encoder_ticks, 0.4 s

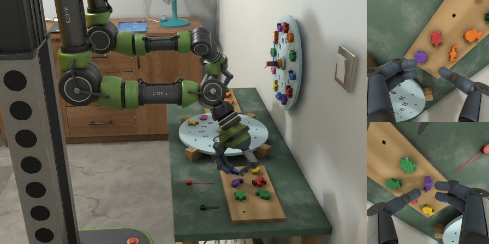R joints 1 -6 95 -32 -57 -130, 487 -287 51, 5 -5 -100, -75 66 -7, 24, tips 0 -21 130, 12 20 131, -12 20 131. L joints -6 -4 97 -30 -61 -133, 507 232 76, 5 3 -100, 83 56 6, 38, tips 0 28 130, 12 -27 130, -12 -27 130. Torso joints 746. Base. Camera 277 -1315 728, 6 89 -44, 100 -7 -1
2064,1980,3131,1681,1399,567,24,0,-21,130,12,20,131,-12,20,131,1983,2005,3156,1705,1356,531,38,0,28,130,12,-27,130,-12,-27,130,746,0,0,2048

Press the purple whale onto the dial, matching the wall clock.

2064,1980,3131,1681,1401,568,24,0,-21,130,12,20,130,-12,20,130,2142,2076,3059,1832,1474,315,38,0,27,129,12,-27,130,-12,-27,130,746,0,0,2048
